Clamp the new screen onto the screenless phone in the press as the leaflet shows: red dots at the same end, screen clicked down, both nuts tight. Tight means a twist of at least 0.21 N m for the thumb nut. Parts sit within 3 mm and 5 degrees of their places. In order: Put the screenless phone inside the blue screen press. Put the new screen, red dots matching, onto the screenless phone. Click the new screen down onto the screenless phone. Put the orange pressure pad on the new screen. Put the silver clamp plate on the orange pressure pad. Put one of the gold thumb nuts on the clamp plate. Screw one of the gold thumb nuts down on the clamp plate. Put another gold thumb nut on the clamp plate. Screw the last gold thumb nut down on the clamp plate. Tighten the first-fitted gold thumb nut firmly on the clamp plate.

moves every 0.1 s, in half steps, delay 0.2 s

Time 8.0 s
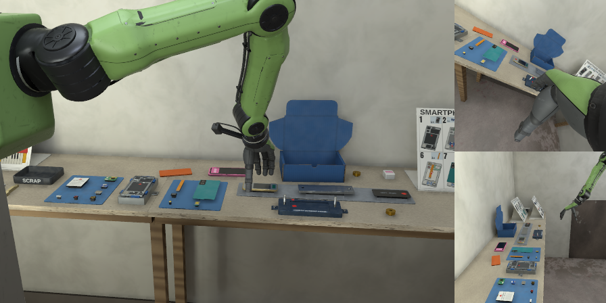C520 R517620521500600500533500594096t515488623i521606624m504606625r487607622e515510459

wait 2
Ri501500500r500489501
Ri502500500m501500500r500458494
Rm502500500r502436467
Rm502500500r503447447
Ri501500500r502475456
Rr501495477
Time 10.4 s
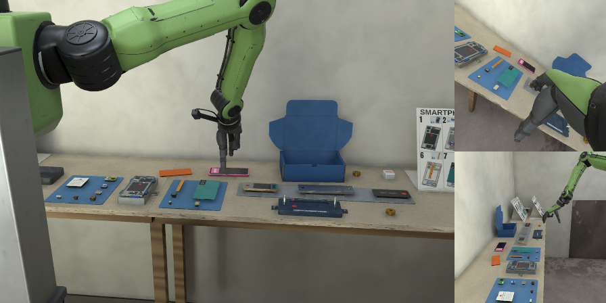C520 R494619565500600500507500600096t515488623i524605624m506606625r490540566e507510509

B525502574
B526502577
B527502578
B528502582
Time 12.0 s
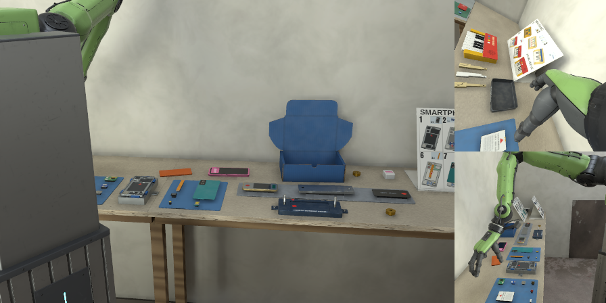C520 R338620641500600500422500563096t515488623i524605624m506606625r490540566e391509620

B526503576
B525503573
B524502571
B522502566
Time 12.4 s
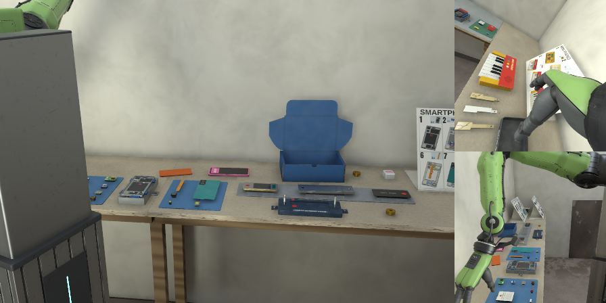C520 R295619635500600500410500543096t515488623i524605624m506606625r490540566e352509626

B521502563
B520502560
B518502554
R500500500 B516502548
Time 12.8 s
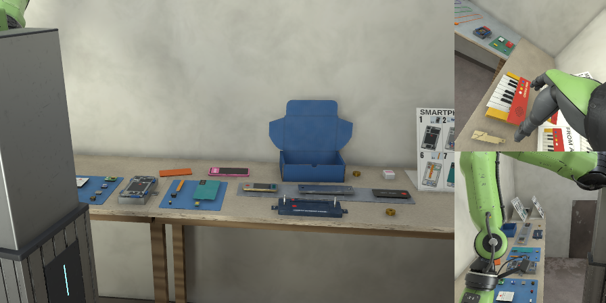C520 R265620624500600500404500527096t515488623i524605624m506606625r490540566e327509626

R503500501 B514502543
B513502538
B511502533
B509502527
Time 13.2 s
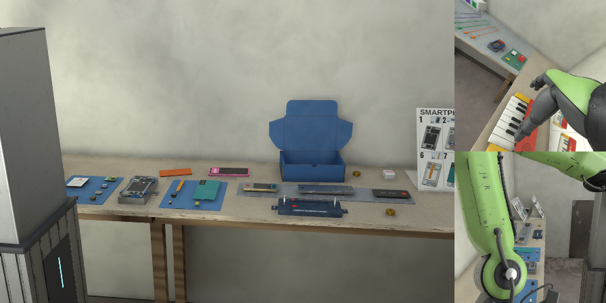C520 R239620609500600500401500511096t515488623i524605624m506606625r490540566e298509620

B506502521
R503498501 B505501516
R505498502 B503501511
hold
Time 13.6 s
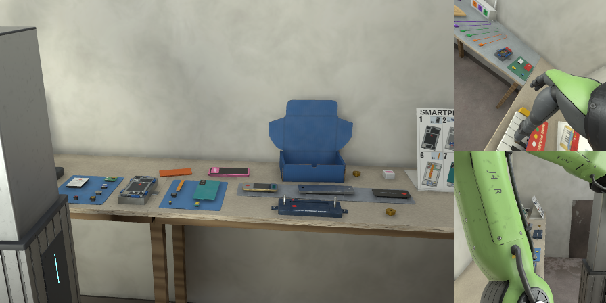C520 R229620601500600500400500504096t515488623i524605624m506606625r490540566e289509618

B497501502
B492501500
B486501500
B481501501
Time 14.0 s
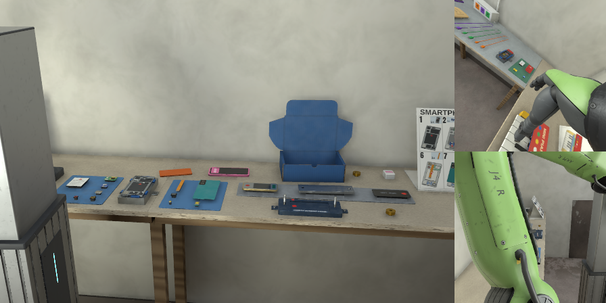C520 R227620600500600500400500503096t515488623i524605624m506606625r490540566e287510617

B476501501
B472501500
B467501501
B462500501
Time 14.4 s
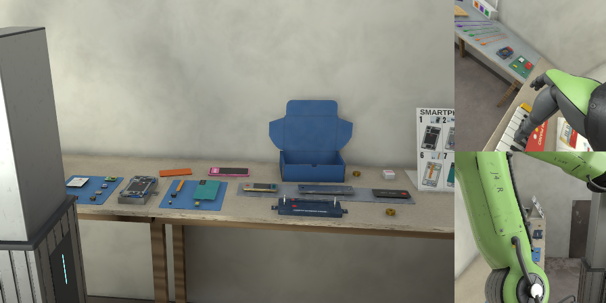C520 R239620603500600500400500506096t515488623i524605624m506606625r490540566e302510619

B457500499
B453500496
B449500494
B445500493
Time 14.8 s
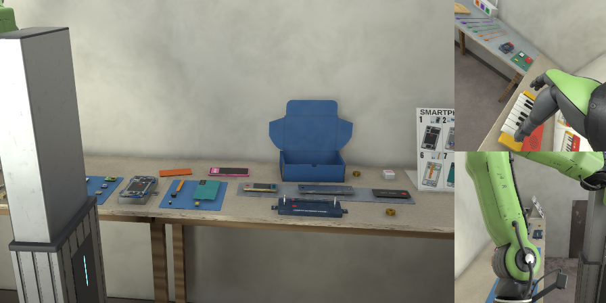C520 R258620605500600500400500508096t515488623i524605624m506606625r490540566e322510619

B441499491
B438499489
B434499486
B432500483
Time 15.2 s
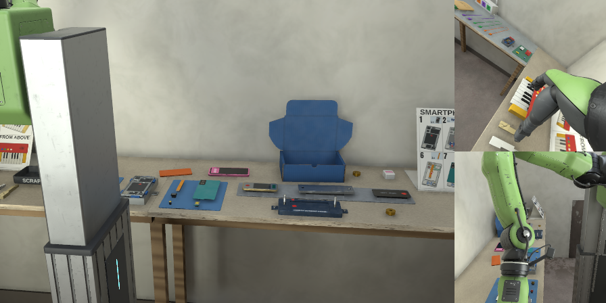C520 R282620607500600500401500512096t515488623i524605624m506606625r490540566e343510619

B429500482
B428500481
B426500480
R500500500 B424500478
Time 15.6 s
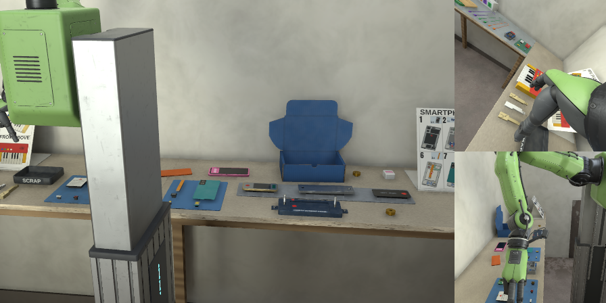C520 R315620608500600500401500516096t515488623i524605624m506606625r490540566e377510617

B423500477
B422501476
B422501475
B422501477
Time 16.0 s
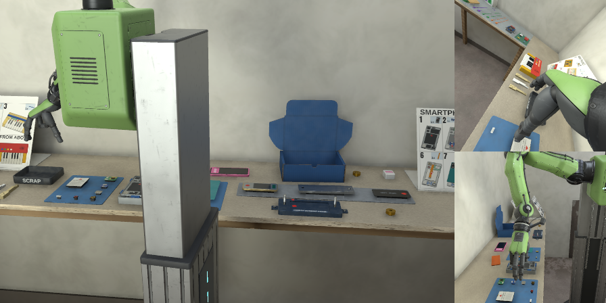C520 R352620608500600500402500522096t515488623i524605624m506606625r490540566e414510613

B422501478
B423501477
B424501478
B426501478
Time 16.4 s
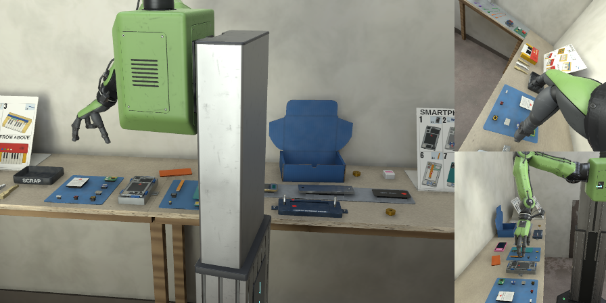C520 R397620606500600500404500529096t515488623i524605624m506606625r490540566e464510605

B427501479
B430501479
B432501481
B435501481
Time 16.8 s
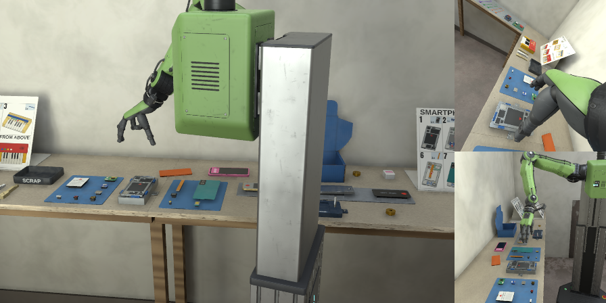C520 R430620602500600500406500534096t515488623i524605624m506606625r490540566e492510599

B438501483
R499500499 B442501483
B445501485
B449501486
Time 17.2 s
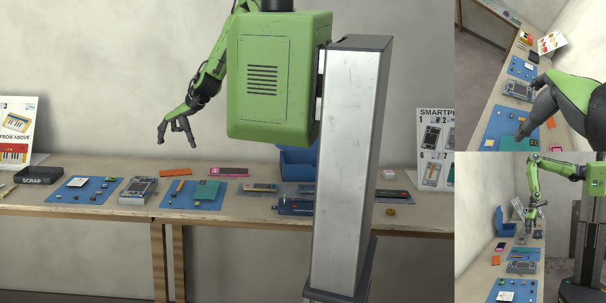C520 R462620596500600500408500539096t515488623i524605624m506606625r490540566e524510590

B454501488
B458501489
B462500490
B467500492
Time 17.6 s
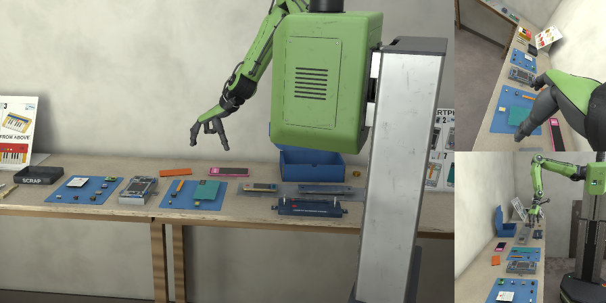C520 R491619589500600500410500543096t515488623i524605624m506606625r490540566e554510580

B472500492
B477500492
B482500494
B487500496
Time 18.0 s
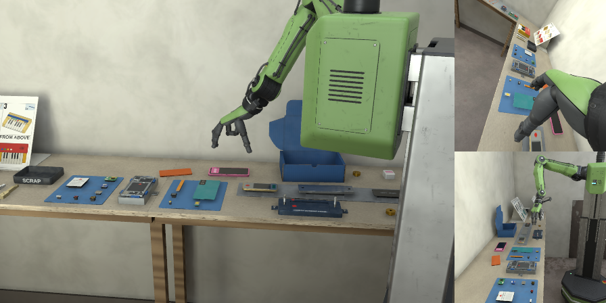C520 R506619585500600500411500546096t515488623i524605624m506606625r490540566e568510574

B493500498
hold
hold
hold
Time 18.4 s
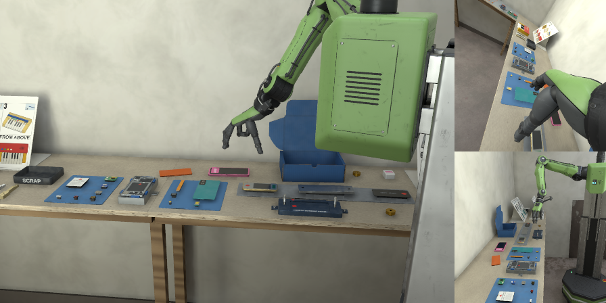C520 R511619583500600500411500547096t515488623i524605624m506606625r490540566e572510573

R500506500e500506500
R501518498e500518500
R501526498e500528500
R500524500e500524500
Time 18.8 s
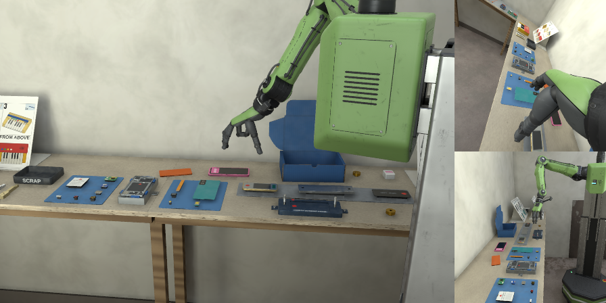C520 R511620584500600500411500546096t515488623i524605624m506606625r490540566e572511573

hold
hold
hold
hold
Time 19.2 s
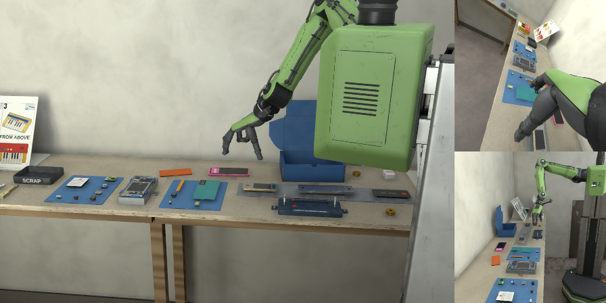C520 R511624584500600500411500546096t515488623i524605624m506606625r490540566e572514573

hold
R500492526507502504500t500506501i500490501m500493500
R503482554515506507500t500512501i500485501m500488500
R511474578520510511500i500486500m500488500
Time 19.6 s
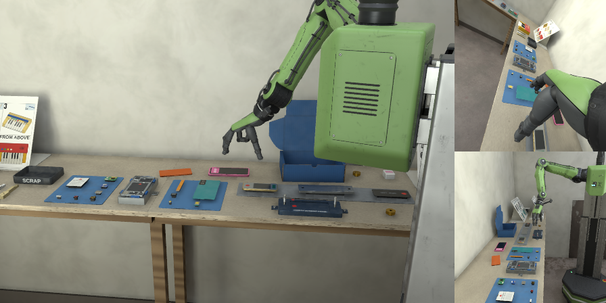C520 R511624584500600500411500546096t515488623i524605624m506606625r490540566e573514573

R520470589520514514500t500506500i500496500m500490500
R532472593515518520500t500506500i500498500m500495500
R541478585507522523500i500498500m500499500
R539486563499522527500t500514501i500492500m500496500r500500498
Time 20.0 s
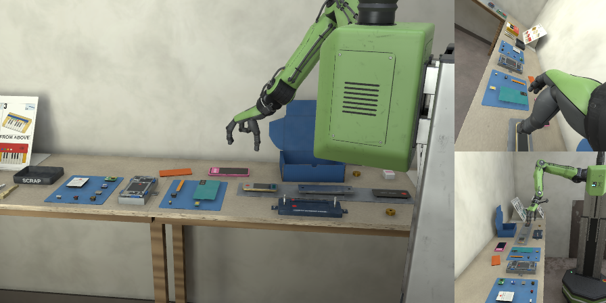C520 R513619598493599513415488551077t515499624i524590625m506593625r490540566e582517574

R531490544494522529500t500505500i500498500m500497500r500500499
R524496527494524529500t500499500i500502500m500499500r500500501
R519500524499526527500r500500501
R521504525504530521500
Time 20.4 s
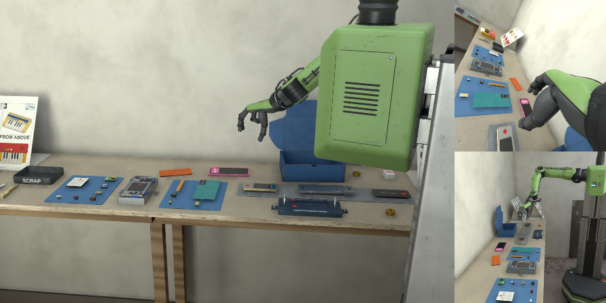C520 R520616613477596515428473564063t515509625i524586625m506589625r490540565e603530572

R526508529509534515500
R530512532512536507500
R535516533512536502500
R536524532508538496500
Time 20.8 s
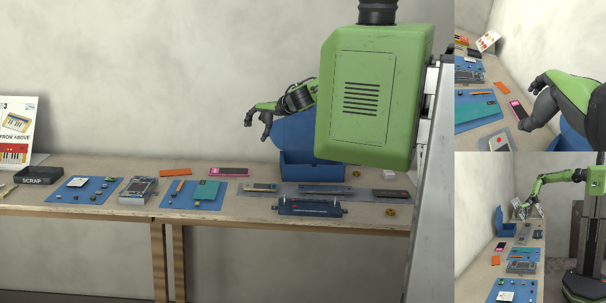C520 R524616619466591523448462576070t515504624i524590625m506590625r490540566e615548567

R536530529504538495500
R531538525499538494500
R526542521495538493500
R517550514489538494500
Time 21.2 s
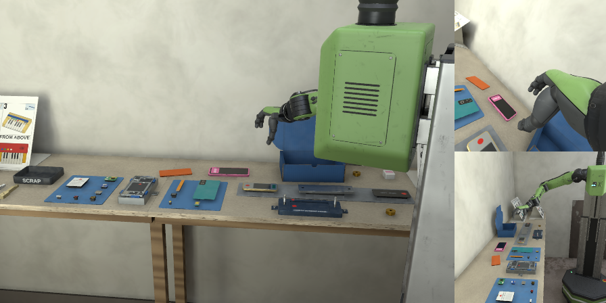C520 R533622626477590537472457586071t515504624i524590625m506590625r490540566e617571559

R511552509485536493500
R502556501482532490500
R494556498478528490500
R483558489473524489500
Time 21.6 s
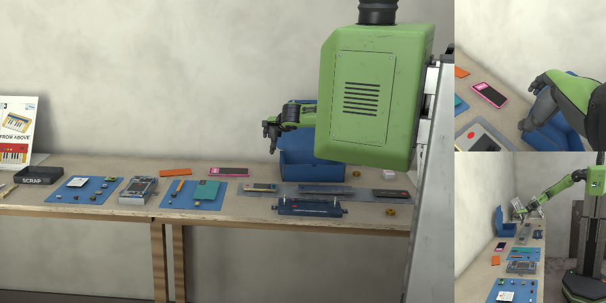C520 R537632629489593535492465593071t515504624i524590625m506590625r490540566e609586554

R473560483470520489500
R459558474468514489500
R453552469468510489500
R465532477478504492500
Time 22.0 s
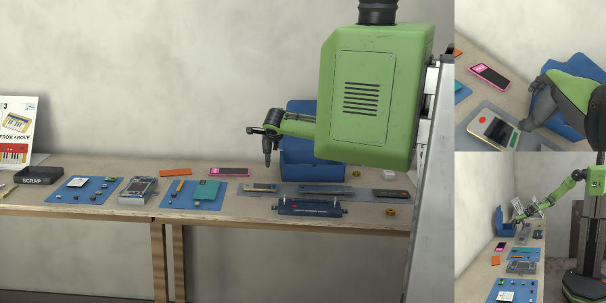C520 R534645626501598517507483598071t515504624i524590625m506590625r490540566e592598549

hold
hold
hold
hold
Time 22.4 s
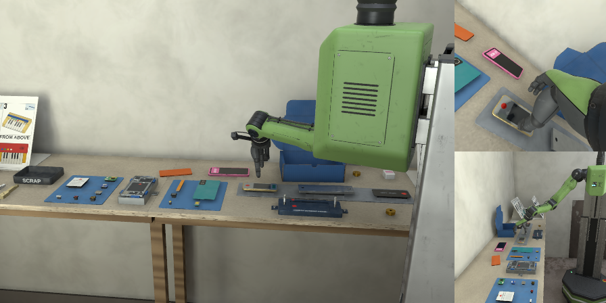C520 R527652621507600501511498599071t515504624i524590625m506590625r490540566e579601548

R503530497499502504500
R506558492499502507500
R510564490498502509500
R508546494
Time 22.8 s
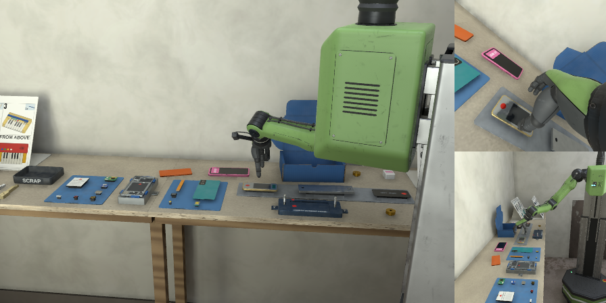C520 R527654621506600501511498599071t515504624i524590625m506590625r490540566e579601547

R504530498499500504500
R501520498
R500514500500500503500
R500510500
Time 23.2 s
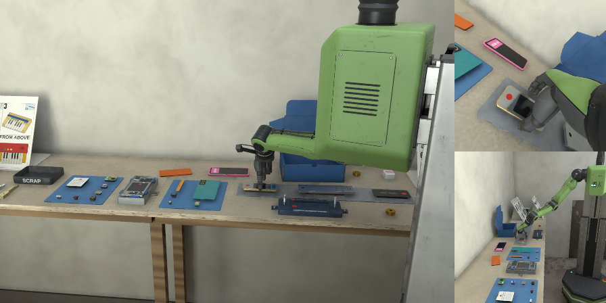C520 R529665620502600500512500599071t515504624i524590625m506590625r490540566e579604545

hold
hold
hold
hold
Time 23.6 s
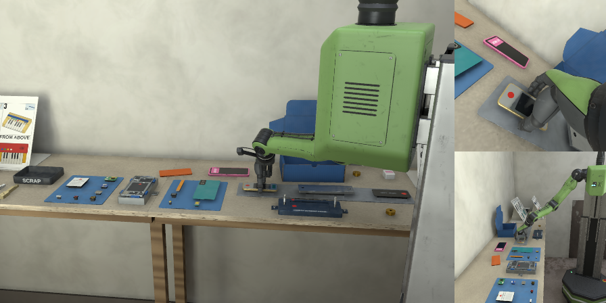C520 R529667620500600500512500599071t515504624i524590625m506590625r490540566e579604544

hold
hold
hold
R501500498
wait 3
R498502499t500505500i500495500m500495500
R497504497500498500500
Rt500505500i500495500m500495500
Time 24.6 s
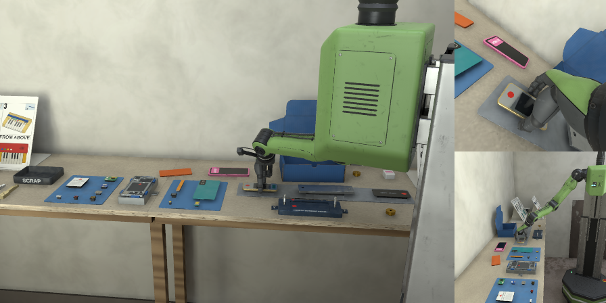C520 R529667620500600500512500599069t515505624i524589625m506589625r490540566e579604544

Rt500504500i500495500m500495500
Rt500504500i500495500m500495500
Rt500504500i500495500m500495500
Rt500499500i500499500m500495500
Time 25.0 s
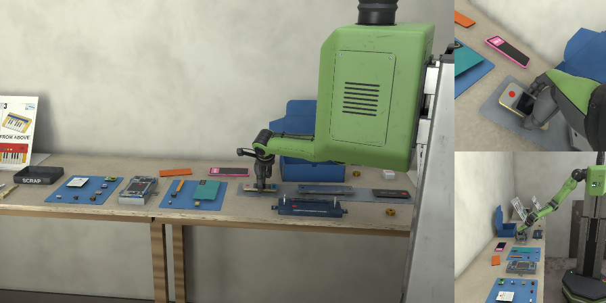C520 R529667619500600500511500599058t515510624i524583625m506583625r490540566e579604544

Rt500504500i500498500m500498500
Rt500511499i500496500m500496499r500500497
Rt501517499i499493500m500495499
Rr500500497
Rt501516498i499492499m500492498r500500497
Ri500491499
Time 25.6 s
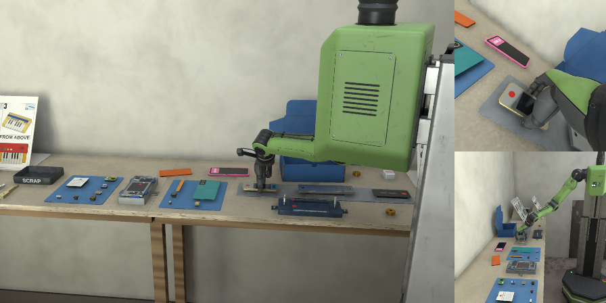C520 R529667619500600500511500599055t515511624i524581626m506581625r490540564e579604544

Rr500500497
R500490500r500501497
R498480499500500497500
R498468499501500496500i499492499r500501497
R497458500501502496500
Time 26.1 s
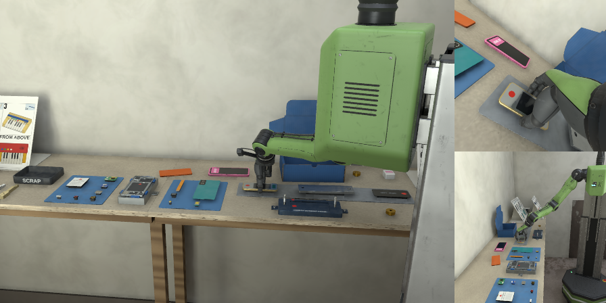C520 R529667619500600500511500599054t515511624i524581625m506581625r490540560e580604544

R499440502502502494500
R498432499502502491500r500501499
R498452499501500493500
R498480499
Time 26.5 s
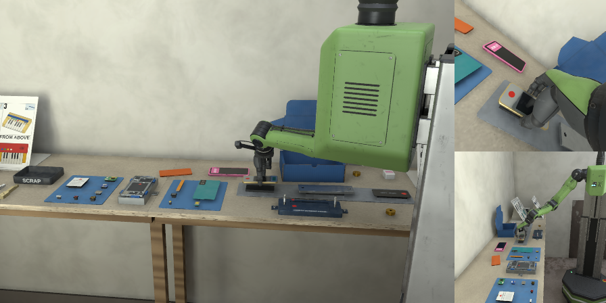C520 R529656620505600502512498599054t515511624i524580625m506580625r490541557e581602546

hold
hold
hold
R500496500
